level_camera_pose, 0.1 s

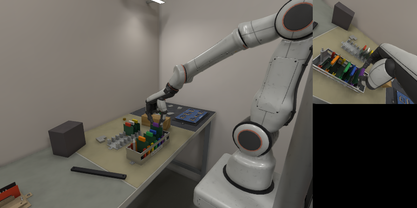R -4 354 806, 0 100 0, -82 0 57, 18, tips 21 39 176, 21 93 178, 10 64 89, -15 60 80, -31 59 72. Base. Camera 494, 0 30 95, 100 1 0
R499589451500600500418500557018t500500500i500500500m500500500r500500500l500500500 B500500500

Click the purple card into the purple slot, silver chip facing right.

R499593451500600501418499557003t501515496i502485496m500499500l501500500
